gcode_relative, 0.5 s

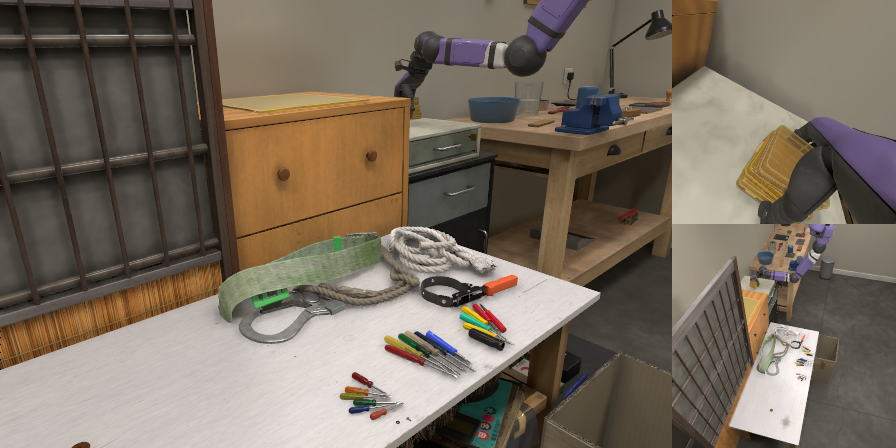R 10 -613 281, 0 -1 -100, -35 -94 1, 76, tips 15 2 122, 21 94 122, 4 94 123, -12 94 119, -28 89 104. Base. Camera 1203 487 473, -59 -73 -34, -77 64 -3

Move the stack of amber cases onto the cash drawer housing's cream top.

G91 G1 X0.1 Y-0.2 Z-7.7 A0.0 B0.0 C0.0 S61.9
